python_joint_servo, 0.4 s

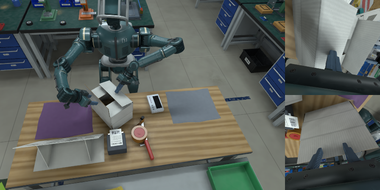R joints 92 23 -73 45 119 -112 -94, 539 -146 272, -40 50 -77, -79 -62 1, 60. L joints 120 35 -119 125 -114 32 145, 436 -3 218, 43 -57 -70, 42 -56 71, 0. Torso joints 372. Base. Camera 1208 51 1167, -61 10 -79, 9 99 5
right.servo_j([1.608, 0.402, -1.273, 0.777, 2.081, -1.963, -1.644])
right.gripper.move(0.060)
left.servo_j([2.089, 0.603, -2.069, 2.177, -1.991, 0.564, 2.530])
left.gripper.move(0.000)
torso.move(0.372)
base.move(0.000, 0.000, 0.000)

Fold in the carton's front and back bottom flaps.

right.servo_j([1.592, 0.419, -1.259, 0.859, 2.092, -1.932, -1.585])
left.servo_j([2.083, 0.597, -2.075, 2.174, -1.987, 0.564, 2.527])
